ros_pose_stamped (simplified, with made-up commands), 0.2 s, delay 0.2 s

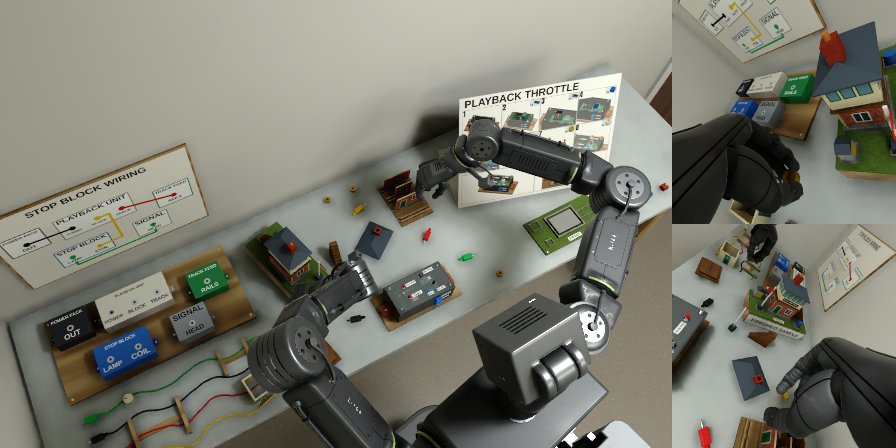R 500 -268 1039, -2 -1 -100, 50 86 -2, 8, tips 13 25 104, 13 54 105, 5 36 63, -8 34 56, -17 33 50. L 485 99 983, 1 1 -100, -72 -69 -1, 8, tips 12 -27 104, 20 -47 105, 5 -48 105, -9 -36 47, -18 -35 43. Base. Camera 67 393 2256, 37 -32 -87, -64 -77 2
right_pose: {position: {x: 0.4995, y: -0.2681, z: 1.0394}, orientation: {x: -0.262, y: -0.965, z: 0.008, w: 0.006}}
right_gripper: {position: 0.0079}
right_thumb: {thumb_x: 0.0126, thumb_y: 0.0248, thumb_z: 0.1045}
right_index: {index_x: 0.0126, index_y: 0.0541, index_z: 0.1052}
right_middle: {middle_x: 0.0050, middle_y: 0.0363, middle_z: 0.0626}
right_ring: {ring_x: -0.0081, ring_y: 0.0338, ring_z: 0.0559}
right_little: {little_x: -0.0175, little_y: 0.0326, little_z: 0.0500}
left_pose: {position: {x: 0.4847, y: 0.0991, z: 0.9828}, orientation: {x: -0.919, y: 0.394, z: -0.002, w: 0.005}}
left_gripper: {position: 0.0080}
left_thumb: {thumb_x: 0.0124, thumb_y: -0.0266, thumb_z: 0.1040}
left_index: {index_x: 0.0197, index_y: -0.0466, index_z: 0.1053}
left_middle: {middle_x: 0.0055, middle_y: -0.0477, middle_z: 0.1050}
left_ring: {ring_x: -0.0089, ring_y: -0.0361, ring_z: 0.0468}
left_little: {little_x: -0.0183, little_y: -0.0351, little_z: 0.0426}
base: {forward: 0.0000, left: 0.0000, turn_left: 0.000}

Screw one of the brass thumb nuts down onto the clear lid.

right_pose: {position: {x: 0.4996, y: -0.2681, z: 1.0395}, orientation: {x: -0.262, y: -0.965, z: 0.008, w: 0.006}}
right_thumb: {thumb_x: 0.0127, thumb_y: 0.0248, thumb_z: 0.1045}
right_index: {index_x: 0.0123, index_y: 0.0540, index_z: 0.1053}
right_middle: {middle_x: 0.0049, middle_y: 0.0362, middle_z: 0.0624}
right_ring: {ring_x: -0.0082, ring_y: 0.0338, ring_z: 0.0553}
right_little: {little_x: -0.0179, little_y: 0.0325, little_z: 0.0494}
left_pose: {position: {x: 0.4412, y: -0.0206, z: 0.9791}, orientation: {x: -0.882, y: 0.472, z: 0.002, w: 0.001}}
left_gripper: {position: 0.0000}
left_thumb: {thumb_x: 0.0133, thumb_y: -0.0374, thumb_z: 0.1009}
left_index: {index_x: 0.0183, index_y: -0.0404, index_z: 0.1030}
left_middle: {middle_x: 0.0052, middle_y: -0.0427, middle_z: 0.1029}
left_ring: {ring_x: -0.0091, ring_y: -0.0363, ring_z: 0.0465}
left_little: {little_x: -0.0177, little_y: -0.0343, little_z: 0.0433}
